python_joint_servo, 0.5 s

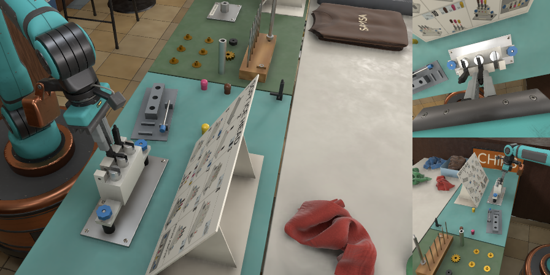R joints 28 2 96 5 75 146, 640 -284 980, 15 1 -99, 10 -100 0, 11. Camera 1051 -753 1572, -25 67 -70, 93 36 0
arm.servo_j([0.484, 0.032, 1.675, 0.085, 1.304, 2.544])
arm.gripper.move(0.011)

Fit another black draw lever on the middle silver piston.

arm.servo_j([0.487, 0.028, 1.684, 0.082, 1.308, 2.536])
arm.gripper.move(0.000)
